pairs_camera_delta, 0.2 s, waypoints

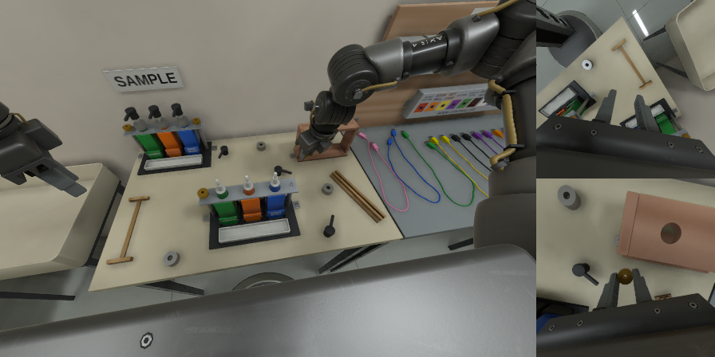R 130 -83 604, -10 38 92, 84 -45 28, 24. L -369 9 336, 0 58 81, -76 -53 38, 33. Base. Camera 1315, 0 -58 -81

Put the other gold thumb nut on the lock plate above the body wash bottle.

R: position x=-8 y=+1 z=-32 rotation rx=-2.5 ry=-9.7 rz=-23.8 grip=-2 | L: position x=+0 y=+0 z=+0 | base forward=+0 left=+0 turn_left=+0.0
